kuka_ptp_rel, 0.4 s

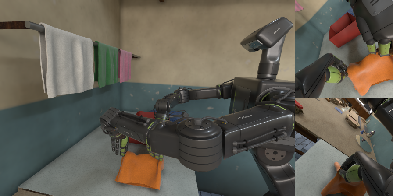R joints 78 9 -88 88 85 -53 -12, 416 142 116, 0 1 -100, 3 100 1, 0, tips 20 43 123, 20 57 126, 6 50 126, -13 47 121, -27 49 109. L joints 79 37 -84 65 114 -64 -58, 576 165 115, -1 -1 -100, -20 98 -1, 0, tips 15 -45 124, 23 -56 126, 6 -46 124, -13 -46 122, -28 -49 109. Torso joints 464. Base. Camera 347 701 487, 23 -95 -21, -97 -24 4

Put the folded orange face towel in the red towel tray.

R: PTP_REL {A1 4.03, A2 1.03, A3 1.20, A4 2.39, A5 2.22, A6 -1.91, A7 3.01}
L: PTP_REL {A1 3.07, A2 -0.61, A3 1.23, A4 0.43, A5 0.21, A6 -3.52, A7 1.78}
